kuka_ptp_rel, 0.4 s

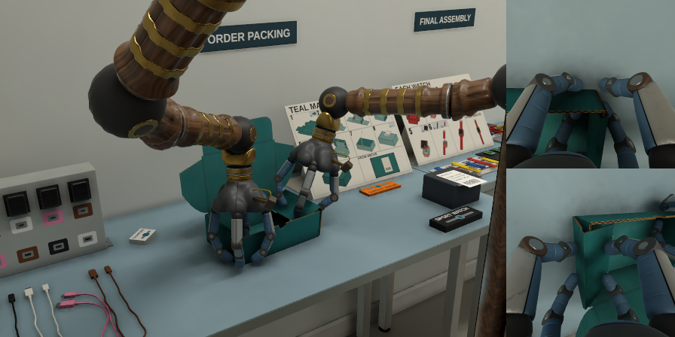R joints 46 36 -82 78 56 -73 -23, 666 -111 65, 1 38 -92, 64 70 30, 64, tips 0 -42 179, 43 0 179, 0 42 179, -42 0 179. L joints 31 50 -102 76 56 -81 19, 590 105 23, -16 10 -98, -79 58 19, 39, tips 0 31 179, 31 0 179, 0 -28 176, -30 0 179. Torso joints 574. Base. Camera -293 558 590, 82 -46 -34, -50 -87 -4

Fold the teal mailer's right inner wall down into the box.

R: PTP_REL {A1 3.05, A2 -1.13, A3 3.75, A4 -1.59, A5 9.48, A6 -0.24, A7 -9.15}
R: GRIP(63.6)
R: SET_index({index_x -1.0, index_y 0.2, index_z -0.3})
L: PTP_REL {A1 0.29, A2 0.05, A3 -0.05, A4 0.58, A5 -0.08, A6 -0.30, A7 0.23}
L: GRIP(77.3)
L: SET_middle({middle_x 0.0, middle_y -1.9, middle_z 0.9})
SET_torso({t1 1.7})
